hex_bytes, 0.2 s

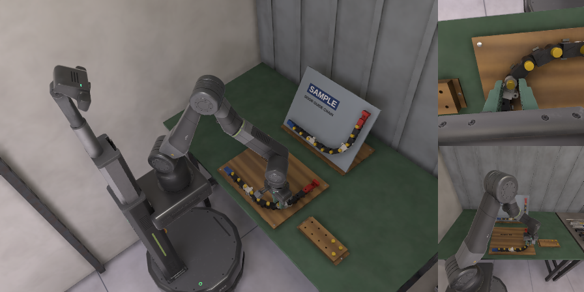R 38 1345 815, 0 100 0, -59 0 81, 26. Base. Camera 1393, -12 76 64, 99 15 0

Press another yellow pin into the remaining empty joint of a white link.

7F87D676D800800800C47800800800
